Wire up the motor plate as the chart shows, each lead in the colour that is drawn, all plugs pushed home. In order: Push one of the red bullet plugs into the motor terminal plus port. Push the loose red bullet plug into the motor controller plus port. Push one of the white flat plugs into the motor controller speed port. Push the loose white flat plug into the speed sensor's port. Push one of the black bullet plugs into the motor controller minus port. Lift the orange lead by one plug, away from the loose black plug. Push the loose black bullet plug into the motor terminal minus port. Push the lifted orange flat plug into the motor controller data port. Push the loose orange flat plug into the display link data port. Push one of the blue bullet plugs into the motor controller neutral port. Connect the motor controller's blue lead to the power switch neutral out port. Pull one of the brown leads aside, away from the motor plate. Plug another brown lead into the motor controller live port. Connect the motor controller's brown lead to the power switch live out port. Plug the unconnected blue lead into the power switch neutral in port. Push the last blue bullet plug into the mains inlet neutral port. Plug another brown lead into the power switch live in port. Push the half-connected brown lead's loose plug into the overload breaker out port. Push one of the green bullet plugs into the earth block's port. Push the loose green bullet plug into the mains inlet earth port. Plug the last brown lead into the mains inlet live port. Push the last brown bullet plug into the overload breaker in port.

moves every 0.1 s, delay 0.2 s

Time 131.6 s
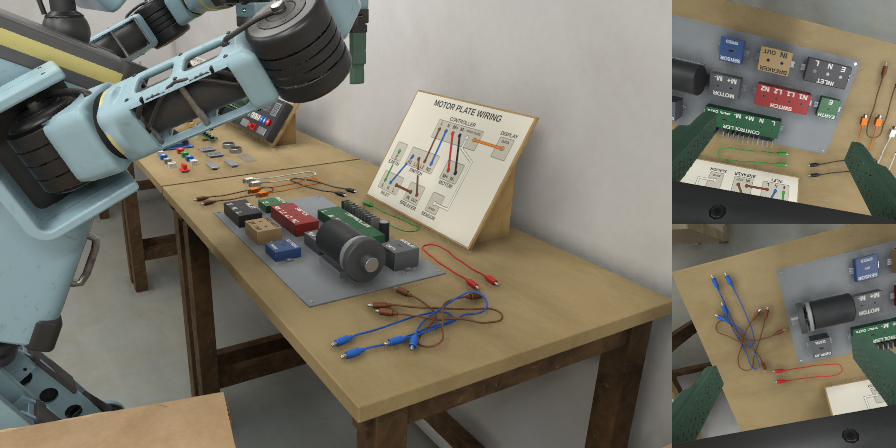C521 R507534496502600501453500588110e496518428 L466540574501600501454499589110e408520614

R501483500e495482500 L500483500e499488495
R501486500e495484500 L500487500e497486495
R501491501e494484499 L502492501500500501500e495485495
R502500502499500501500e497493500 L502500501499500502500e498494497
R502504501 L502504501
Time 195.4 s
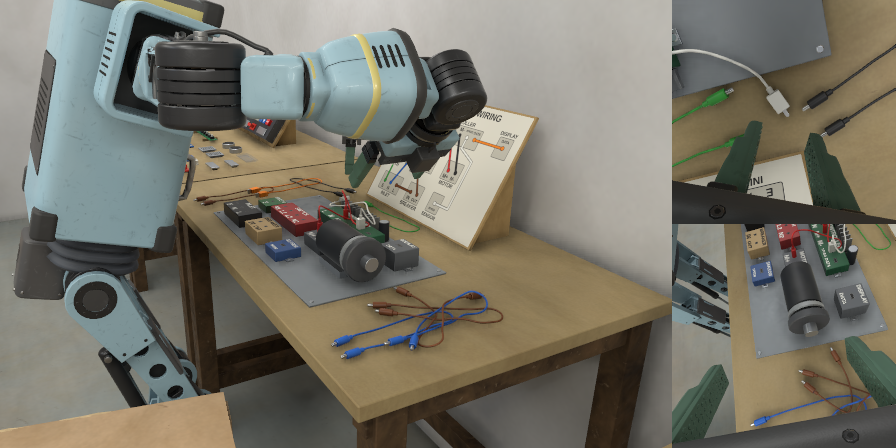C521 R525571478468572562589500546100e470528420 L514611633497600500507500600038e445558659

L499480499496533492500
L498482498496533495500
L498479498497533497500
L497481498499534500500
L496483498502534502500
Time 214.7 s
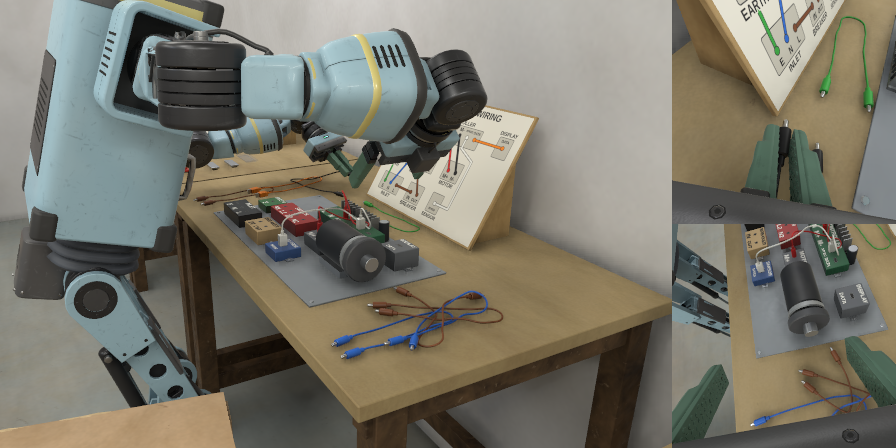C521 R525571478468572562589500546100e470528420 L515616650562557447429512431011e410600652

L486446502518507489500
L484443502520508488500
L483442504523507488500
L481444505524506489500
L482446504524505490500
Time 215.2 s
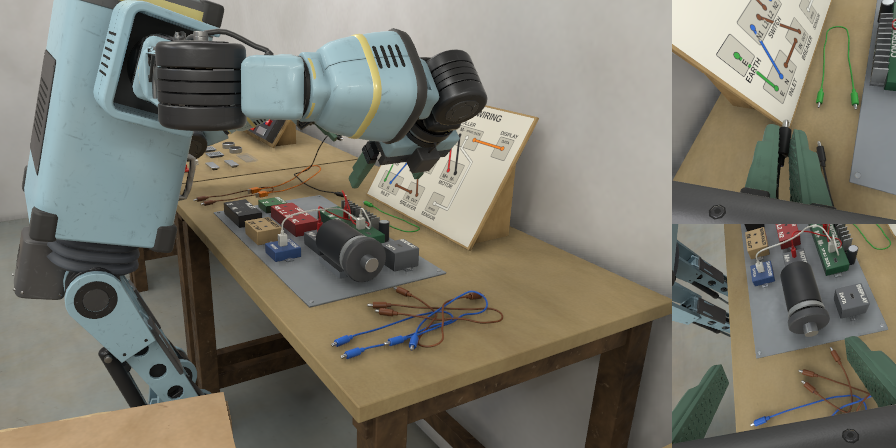C521 R525571478468572562589500546100e470528420 L507590652568559456427545448011e404596660

L484450503524504490500
L485454504524503491500
L485457504523502492500
L488457505523501493500
L491456506524500493500
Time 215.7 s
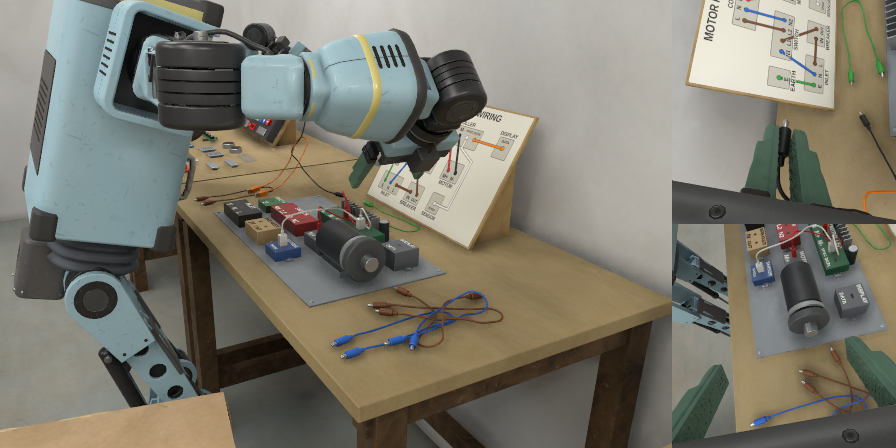C521 R525571478468572562589500546100e470528420 L497562654577560479436575482011e402585672

L494455507523499494500
L497457507521498495500
L499462505518498496500
L500469503514498497500
L500477503511499497500
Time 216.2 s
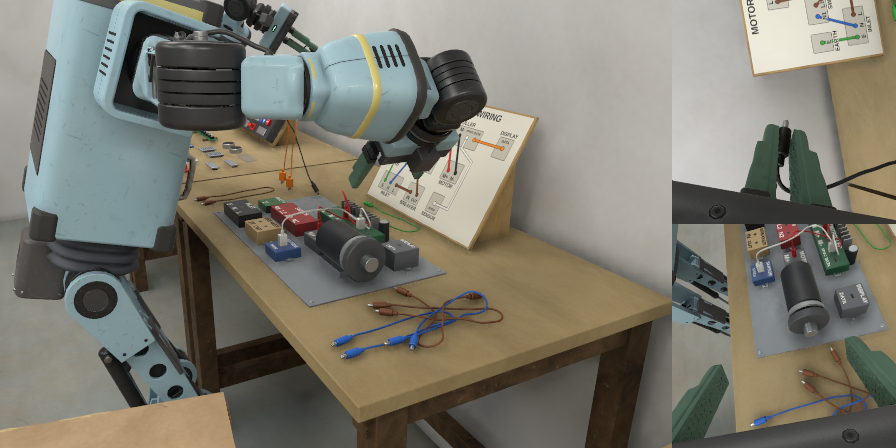C521 R525571479468572562589500546100e470528420 L492538657584554505446582517011e406570680

L500482504509499498500
L500480505509498498500
L501478505509498498500
L502480502508499498500
L503485499506500499500
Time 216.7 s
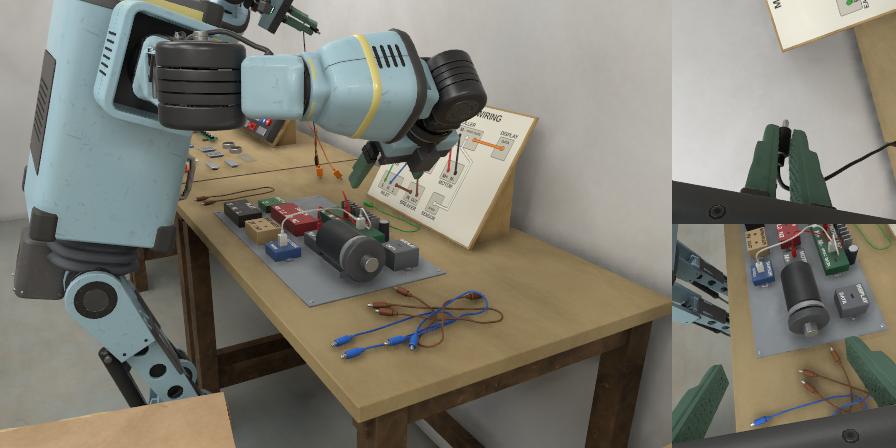C521 R525571479468572562589500546100e470528420 L492525659586547519449579533011e411560683

L502492498503500499500
hold
hold
hold
hold
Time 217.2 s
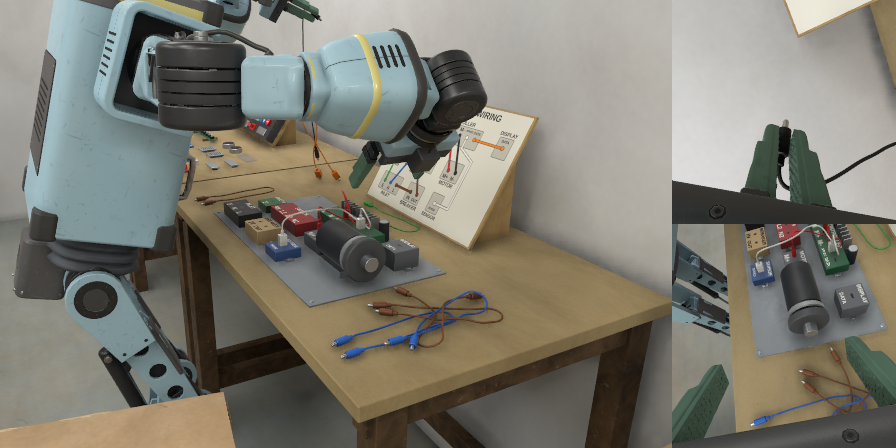C521 R525571478468572562589500546100e470528420 L493518659587543524451577540011e414555683

hold
hold
hold
hold
hold
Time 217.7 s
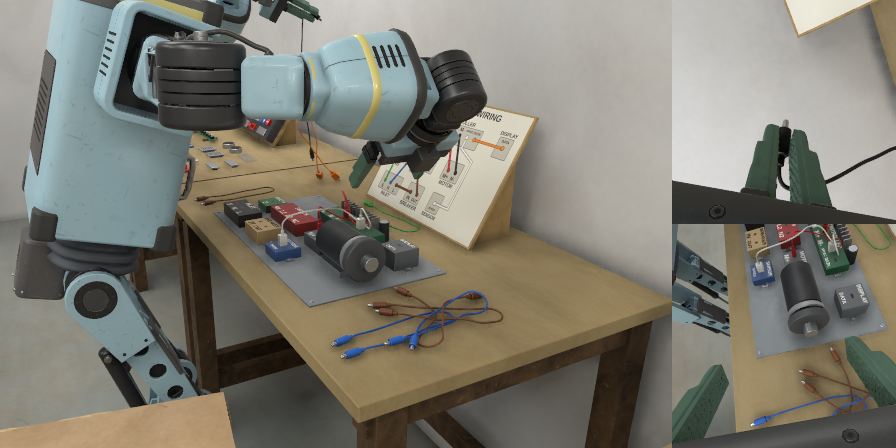C521 R525571479468572562589500546100e470528420 L493518659587543524451577540011e414555683

hold
hold
hold
hold
hold
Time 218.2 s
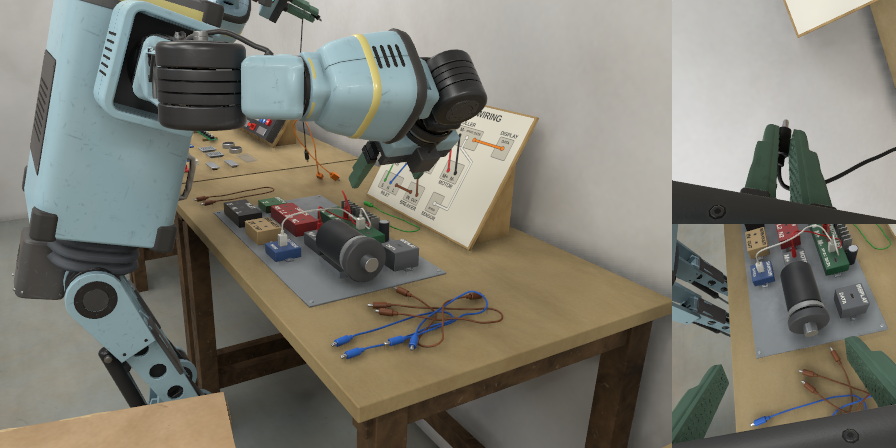C521 R525571479468572562589500546100e470528420 L493518659587543524451577540011e414555683

hold
hold
hold
hold
hold
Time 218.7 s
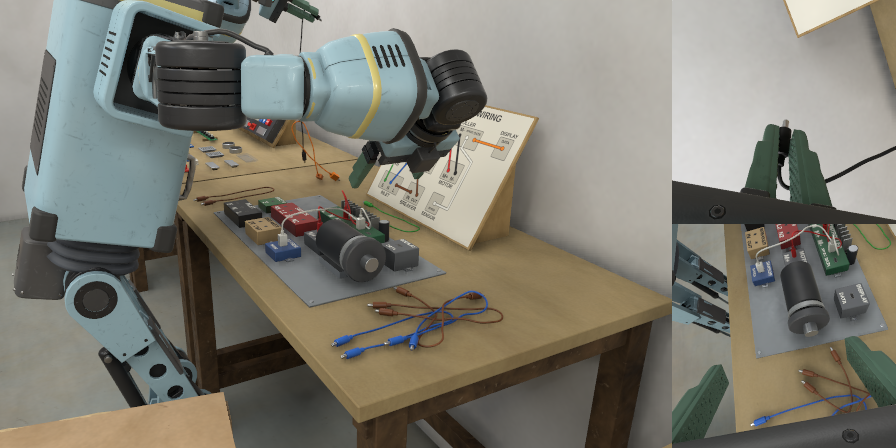C521 R525571479468572562589500546100e470528420 L493518659587543524451577540011e414555683

hold
hold
hold
hold
hold
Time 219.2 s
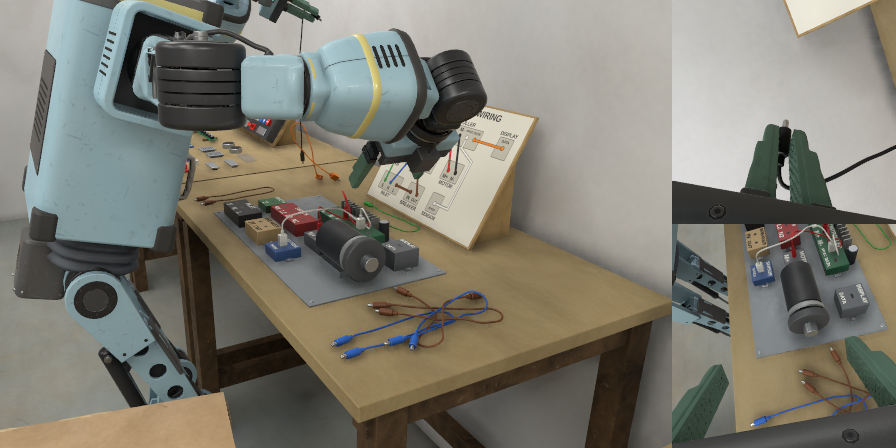C521 R525571479468572562589500546100e470528420 L493518659587543524451577540011e414555683

hold
hold
hold
hold
hold
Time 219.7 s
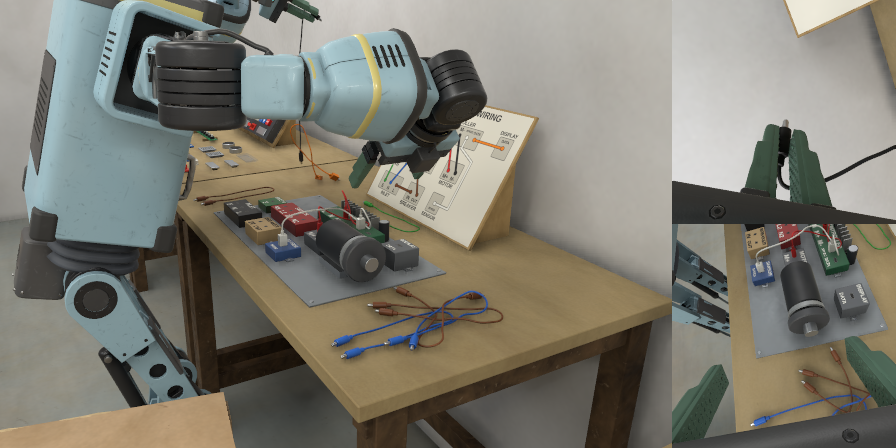C521 R525571479468572562589500546100e470528420 L493518659587543524451577540011e414555683

hold
hold
hold
hold
hold
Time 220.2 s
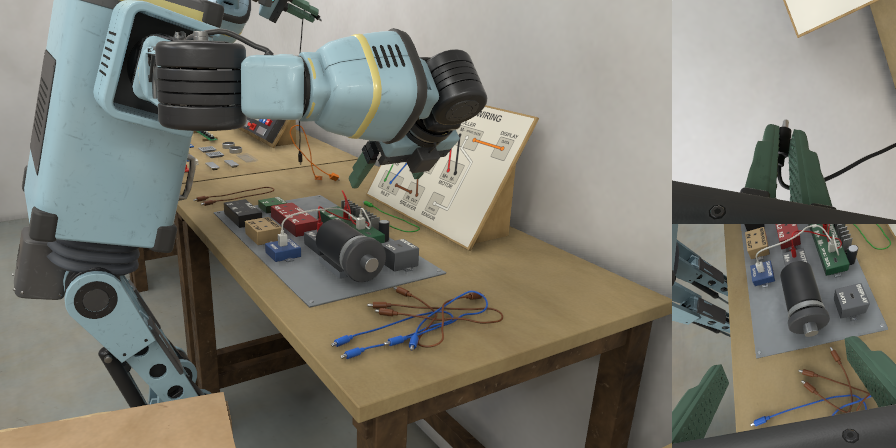C521 R525571479468572562589500546100e470528420 L493518659587543524451577540011e414555683

hold
hold
hold
hold
hold
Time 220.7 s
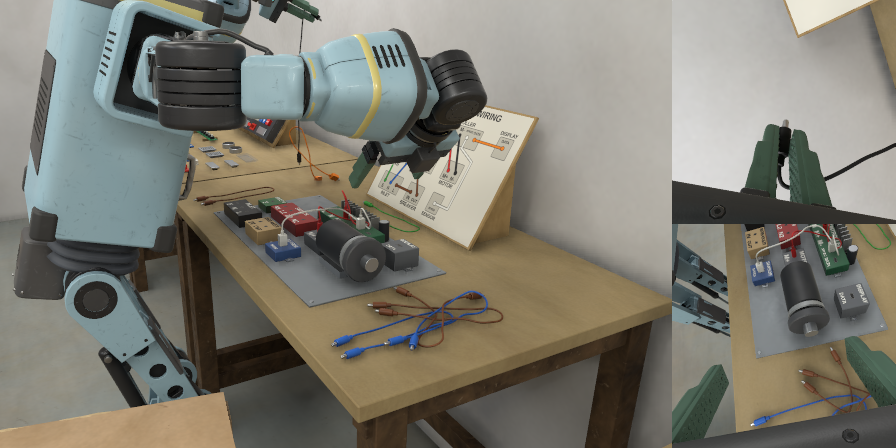C521 R525571479468572562589500546100e470528420 L493518659587543524451577540011e414555683

hold
hold
hold
hold
hold
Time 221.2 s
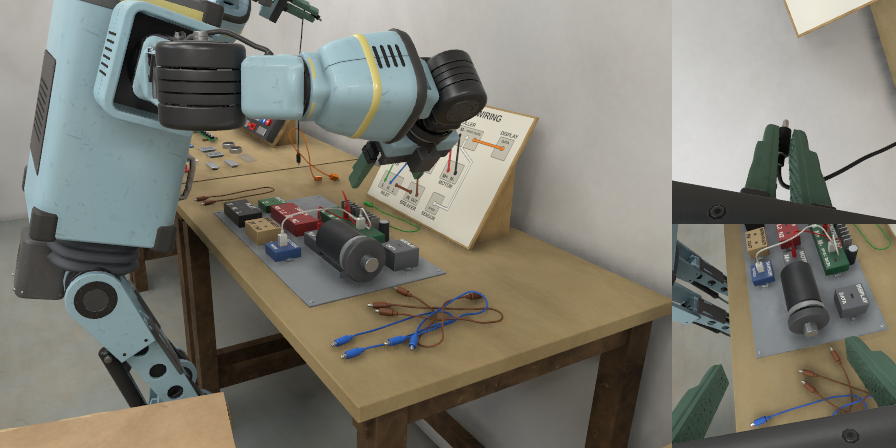C521 R525571479468572562589500546100e470528420 L493518659587543524451577540011e414555683

hold
hold
hold
hold
hold
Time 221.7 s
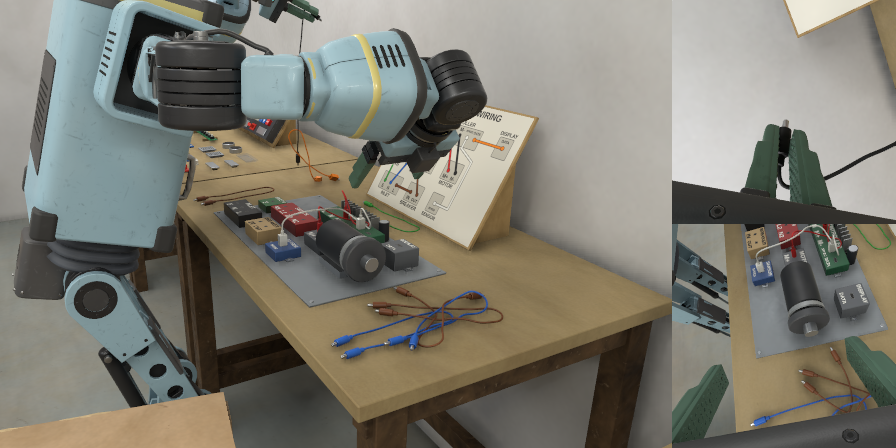C521 R525571479468572562589500546100e470528420 L493518659587543524451577540011e414555683

hold
L499508500504499500500
L499517500507499500500
L500524501508499500500
L502527502509499500500
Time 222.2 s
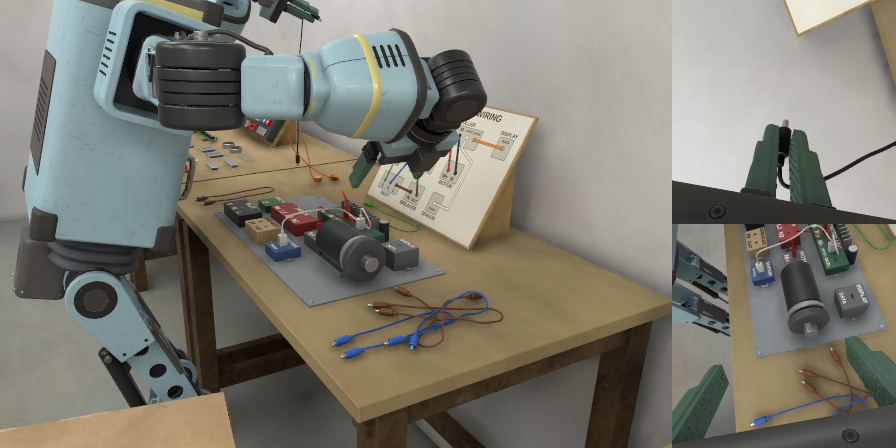C521 R525571478468572562589500546100e470528419 L493520659587543525450576541011e414556683

L503527497508499501500
L504525492506500501500e492511499
L504527490507501500500
L503530491508501500500
L502531495509500501500
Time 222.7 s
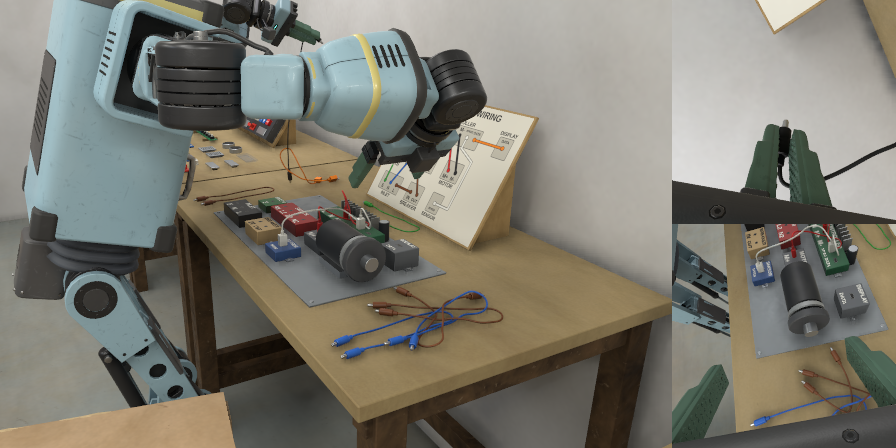C521 R525571479468572562589500546100e470528419 L494534658586539532449570551011e408563683

L502529500509500501500
L503526497507500501500
L503524492506501501500
L502519490504501501500
L501513490502501500500e500505498
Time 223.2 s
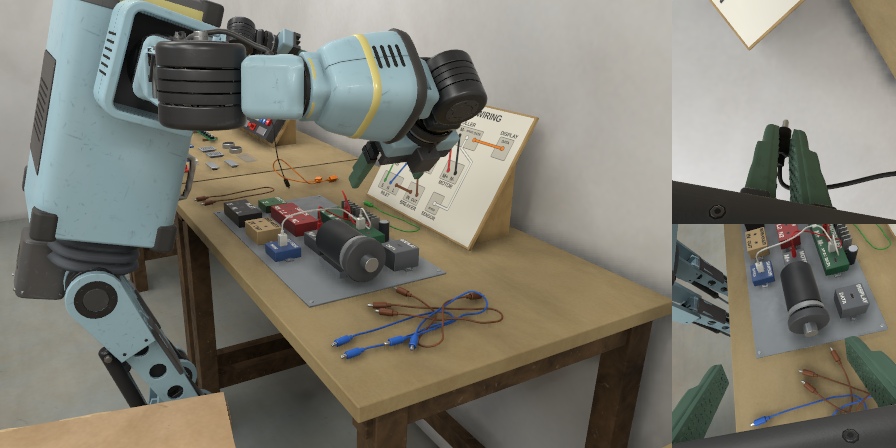C521 R525571479468572562589500546100e470528420 L496549655586534538449560561011e402571681

L501506494501501500500e500501500
L501502498
hold
hold
hold
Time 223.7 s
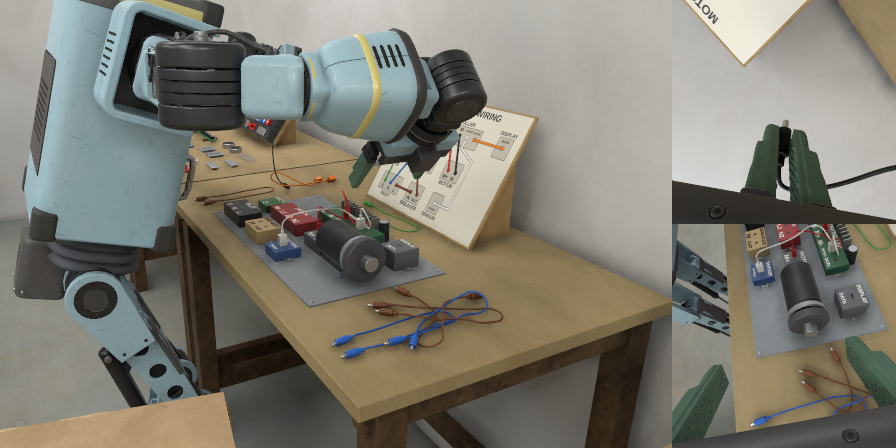C521 R525571479468572562589500546100e470528419 L497555652586533538450557565011e401574680

hold
hold
L500501497
L502510484501503502500
L505520469502505504500
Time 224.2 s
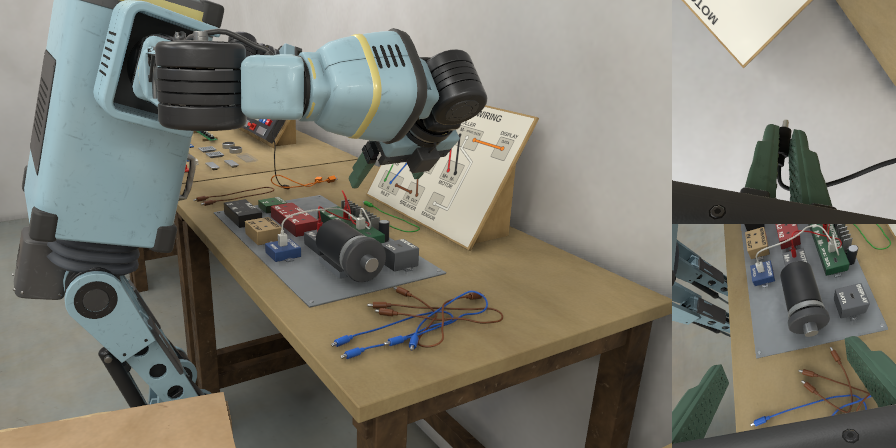C521 R525571479468572562589500546100e470528420 L497555652586533538450557565011e401574680

L509525455503507506500e524514482
L511526447503509508500e532512478
L512524444502510510500e537510475
L513524443502510512500e540508471
L513523442503511514500e541504468
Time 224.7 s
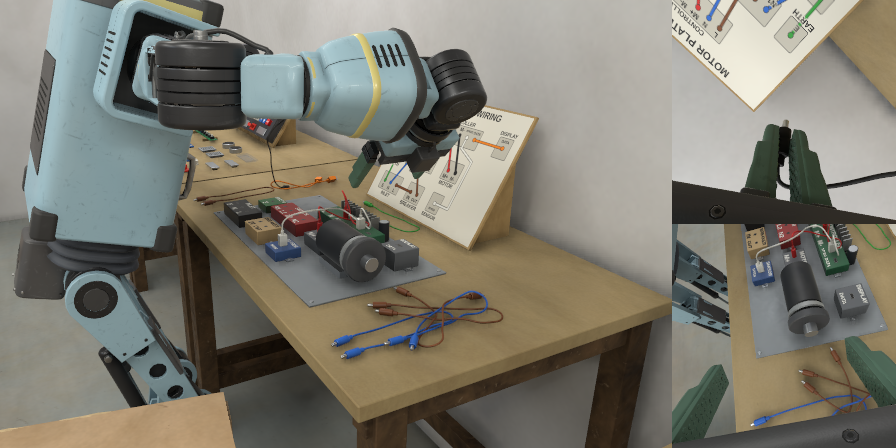C521 R525571479468572562589500546100e470527419 L500565633587539530452550572011e412580672

L512524442504511515500e540501465
L511524442506512516500e538499463
L510525443507512517500e536497461
L511527444507512516500e532496460
L512531446507512516500e527497460
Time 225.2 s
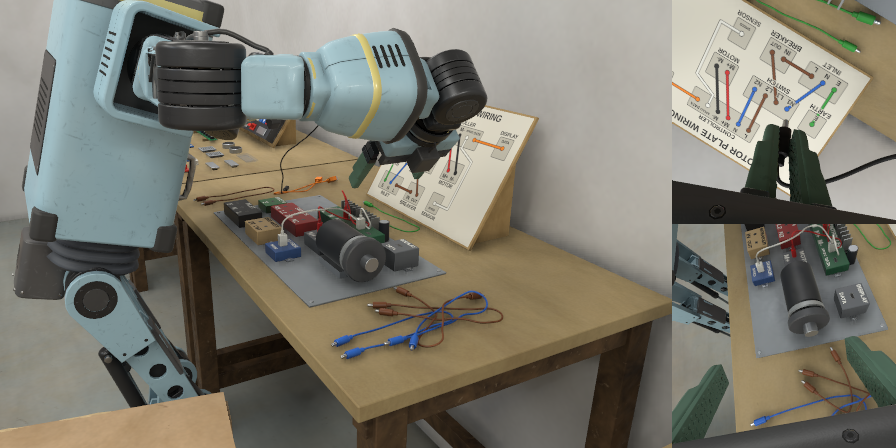C521 R525571479468572562589500546100e470528420 L507578602579560517457532585011e433582654

L512537453508511515500e521498463
L511544461508511513500e513501468
L507550476506510511500e503506481
L503553490505508509500e495510493
L500547499503505505500e491512498
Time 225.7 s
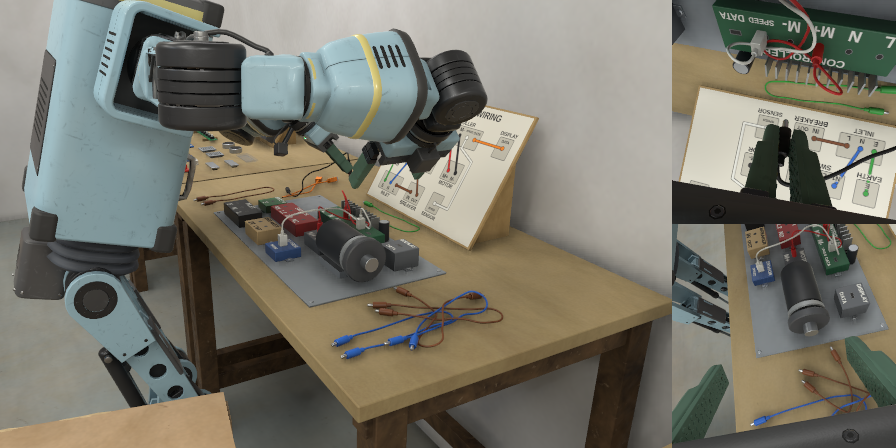C521 R525571478468572562589500546100e470528420 L513597575561578513471507595011e447581633

L499534501e491511501
L499519501
hold
hold
hold
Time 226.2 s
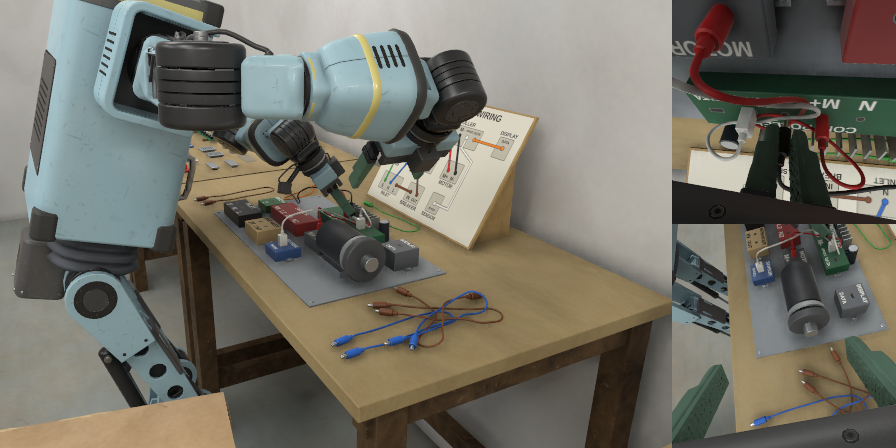C521 R525571479468572562589500546100e470528419 L514618572556582513478500598011e444586631

hold
L501501499
L503503499
L502503499
L501503499
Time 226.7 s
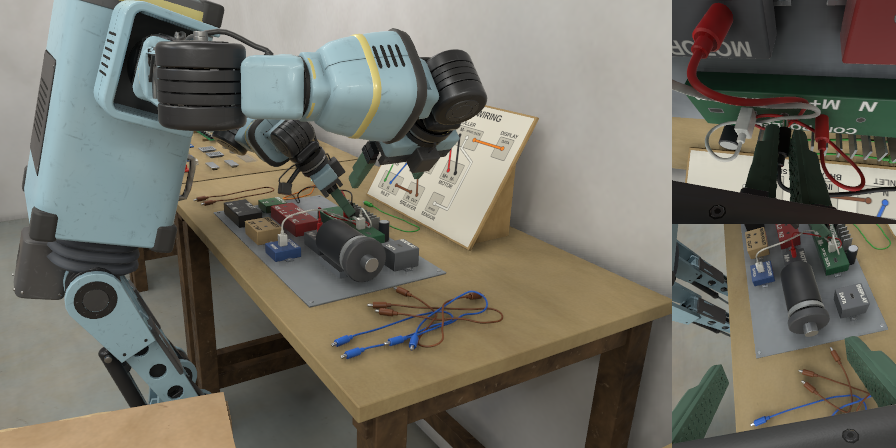C521 R525571479468572562589500546100e470528419 L514618572556582513478500598011e444586631

L500503499
L500504500
L500504500
L500504501
hold
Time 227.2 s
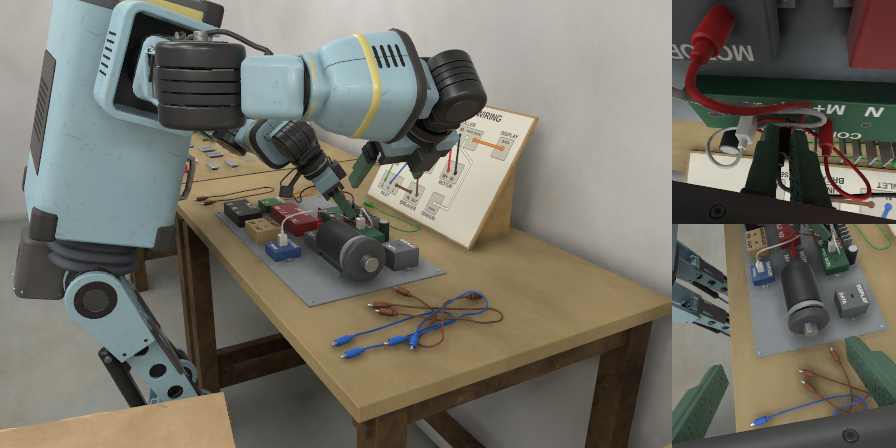C521 R525571479468572562589500546100e470528420 L515620572556582513478500598011e444586630

L500504500
hold
hold
L500500500
L500496501
L499495500
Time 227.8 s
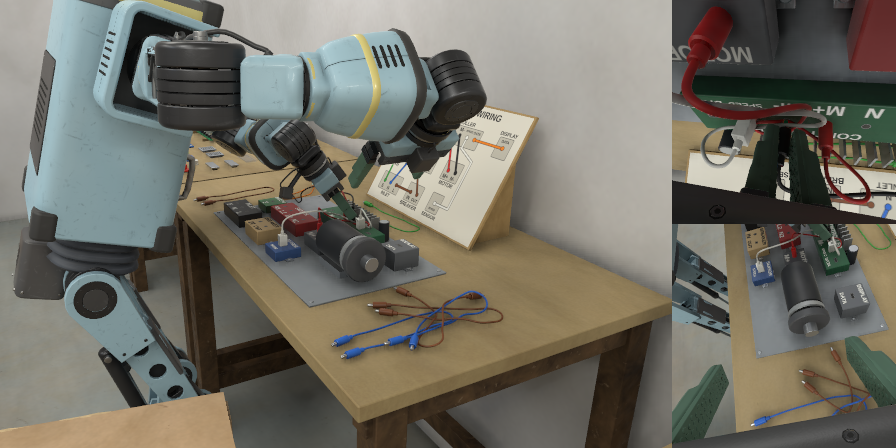C521 R525571479468572562589500546100e470528420 L515620572556582512478500598011e444587630

L498498499
L498500499
L499501500
L500502500
L500503500
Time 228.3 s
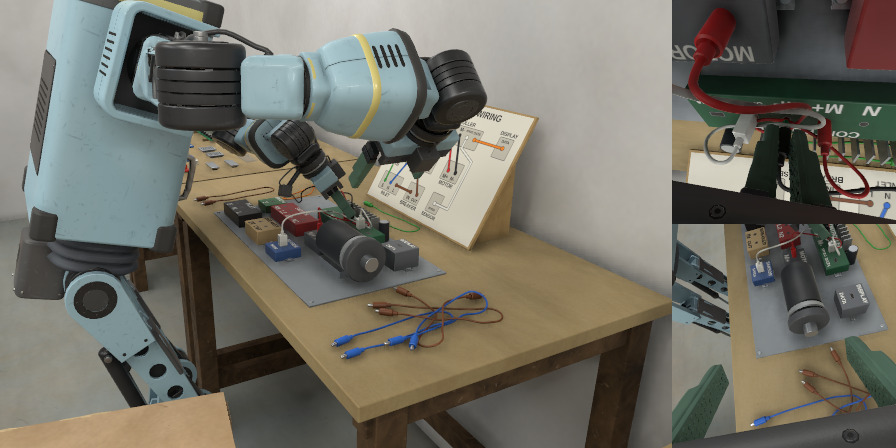C521 R525571479468572562589500546100e470528420 L514619571556582513478500598011e444586630

L500503500
L500503500
L500502500
hold
hold
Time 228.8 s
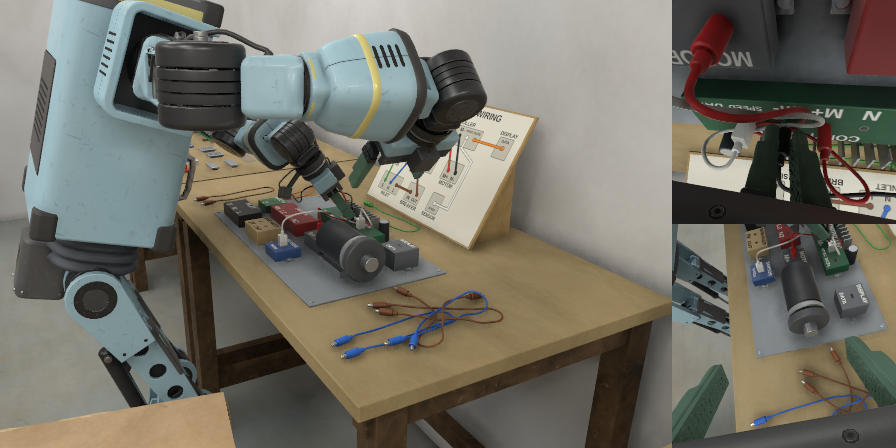C521 R525571479468572562589500546100e470528419 L514620572556582513478500598011e443587630

L500504500
L500506500
L500509500
L500511500
L500513500
L500516500
L500518501
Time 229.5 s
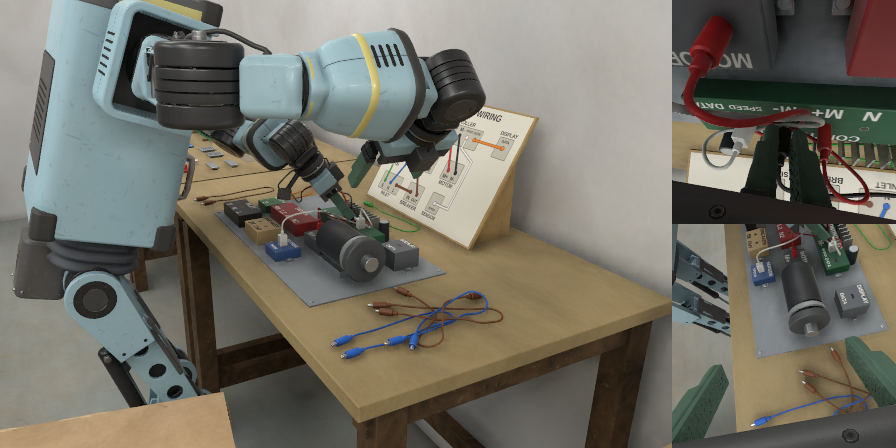C521 R525571479468572562589500546100e470528420 L514620571558581513478500598011e443587630

R502501500 L501501500500500502500
L500500500
hold
hold
hold
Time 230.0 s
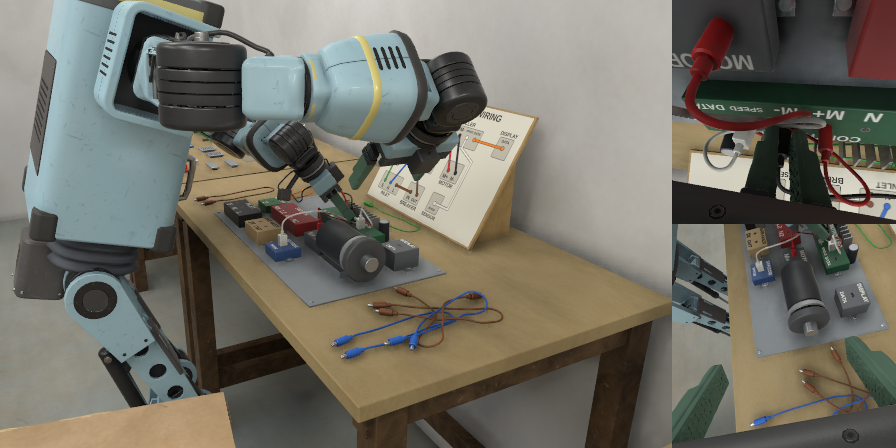C521 R526572479468572562589500546100e470528420 L514621571557581513478500598011e443588630

hold
L500503500499500502500
L499505500
hold
hold
